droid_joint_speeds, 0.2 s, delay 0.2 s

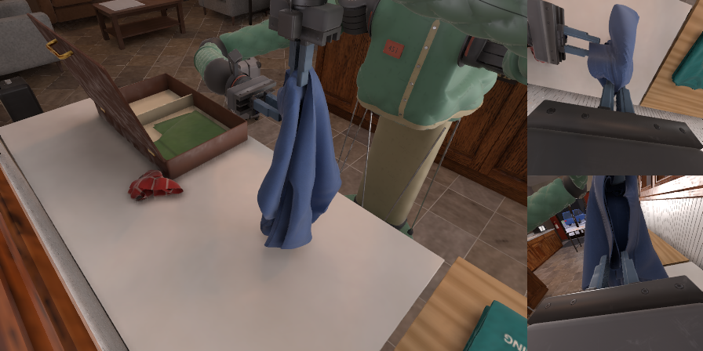R joints 62 47 -59 115 136 -34 -57, 701 -8 380, 0 100 -4, 100 0 0, 22. L joints 107 32 -83 101 107 -103 -107, 728 52 489, 1 0 -100, -3 100 0, 6. Torso joints 684. Base. Camera 1146 394 736, -52 -53 -67, -72 69 1

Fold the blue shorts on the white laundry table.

[0.00, 0.00, 0.00, 0.00, 0.00, 0.00, 0.00, 0.93, 0.00, 0.00, 0.00, 0.00, 0.00, 0.00, 0.00, 0.94, 0.000, 0.000, 0.000, 0.00]
